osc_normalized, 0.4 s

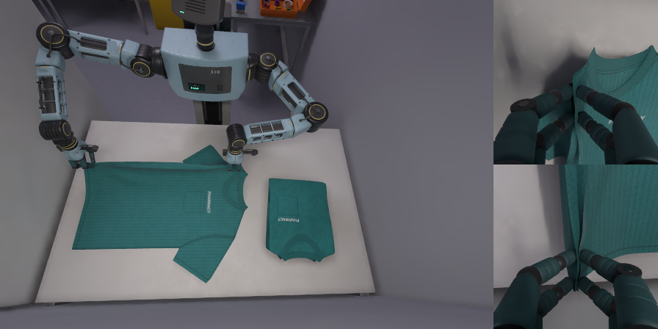R 384 -490 105, 7 0 -100, 100 0 7, 1, tips 18 -6 131, 19 11 131, -19 9 130, -19 -9 129. L 385 118 105, 7 0 -100, 100 0 7, 0, tips 18 7 130, 19 -10 131, -19 -8 132, -19 8 132. Base. Camera 832 81 1056, -43 9 -90, 2 100 9

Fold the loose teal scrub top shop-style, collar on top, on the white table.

[0.091, -0.004, 0.184, 0.005, -0.091, 0.001, 1.00, 0.000, 0.000, 0.000, 0.000, 0.000, 0.000, 0.000, 0.000, 0.000, 0.000, 0.000, 0.000, 0.094, 0.001, 0.186, -0.001, -0.089, 0.001, 1.00, 0.000, 0.000, 0.000, 0.000, 0.000, 0.000, 0.000, 0.000, 0.000, 0.000, 0.000, 0.000, 0.000, 0.000, 0.000]
